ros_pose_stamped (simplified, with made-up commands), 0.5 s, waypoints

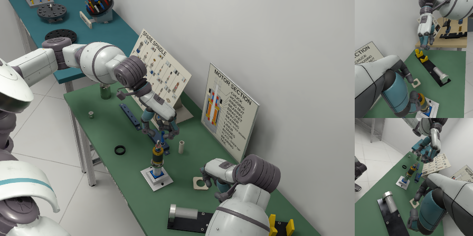R 639 -286 218, 0 1 -100, 4 100 1, 12, tips 24 35 133, 26 81 135, 9 55 93. L 592 -23 244, -14 -17 -98, -72 70 -2, 13, tips 24 -35 133, 26 -82 135, 9 -54 92. Base. Camera 162 -707 1143, 42 57 -70, 84 -54 7
right_pose: {position: {x: 0.6390, y: -0.2862, z: 0.2182}, orientation: {x: -0.021, y: -1.000, z: -0.004, w: 0.001}}
right_gripper: {position: 0.0124}
right_thumb: {thumb_x: 0.0241, thumb_y: 0.0350, thumb_z: 0.1334}
right_index: {index_x: 0.0258, index_y: 0.0811, index_z: 0.1352}
right_middle: {middle_x: 0.0088, middle_y: 0.0545, middle_z: 0.0928}
left_pose: {position: {x: 0.5924, y: -0.0229, z: 0.2438}, orientation: {x: 0.386, y: -0.916, z: 0.052, w: 0.099}}
left_gripper: {position: 0.0130}
left_thumb: {thumb_x: 0.0239, thumb_y: -0.0345, thumb_z: 0.1333}
left_index: {index_x: 0.0257, index_y: -0.0816, index_z: 0.1352}
left_middle: {middle_x: 0.0088, middle_y: -0.0544, middle_z: 0.0924}
base: {forward: 0.0000, left: 0.0000, turn_left: 0.000}

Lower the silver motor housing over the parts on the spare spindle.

right_pose: {position: {x: 0.6391, y: -0.2861, z: 0.2181}, orientation: {x: -0.021, y: -1.000, z: -0.004, w: 0.001}}
right_gripper: {position: 0.0126}
right_thumb: {thumb_x: 0.0240, thumb_y: 0.0344, thumb_z: 0.1327}
right_index: {index_x: 0.0257, index_y: 0.0809, index_z: 0.1352}
right_middle: {middle_x: 0.0088, middle_y: 0.0548, middle_z: 0.0923}
left_pose: {position: {x: 0.5929, y: -0.0231, z: 0.2503}, orientation: {x: 0.385, y: -0.916, z: 0.051, w: 0.100}}
left_gripper: {position: 0.0151}
left_thumb: {thumb_x: 0.0245, thumb_y: -0.0311, thumb_z: 0.1383}
left_index: {index_x: 0.0257, index_y: -0.0871, index_z: 0.1417}
left_middle: {middle_x: 0.0083, middle_y: -0.0549, middle_z: 0.0989}
base: {forward: 0.0000, left: 0.0002, turn_left: 0.000}
